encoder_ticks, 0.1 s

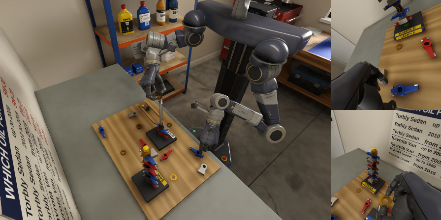R joints 32 75 -61 108 67 -79 61, 466 3 304, -12 45 -88, 97 26 0, 13, tips 18 26 106, 17 65 109, 6 44 67, -10 42 59, -21 40 54. L joints 84 29 -116 130 -9 -103 67, 358 208 78, -1 0 -100, -85 -52 0, 24, tips 15 -19 124, 16 -74 126, 7 -44 74, -10 -40 66, -21 -39 59. Torso joints 586. Base. Camera 792 462 808, -43 -55 -72, -79 61 1
2414,2907,1356,3276,2810,1144,2746,13,18,26,106,17,65,109,6,44,67,-10,42,59,-21,40,54,2999,2379,733,3531,1951,876,2809,24,15,-19,124,16,-74,126,7,-44,74,-10,-40,66,-21,-39,59,586,0,0,2048

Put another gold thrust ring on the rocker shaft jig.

2407,2903,1350,3288,2799,1143,2764,10,17,28,105,18,60,107,6,44,67,-10,42,59,-21,40,53,2999,2379,733,3531,1950,876,2809,25,16,-20,124,16,-74,126,7,-43,74,-10,-40,66,-21,-39,59,586,0,0,2048
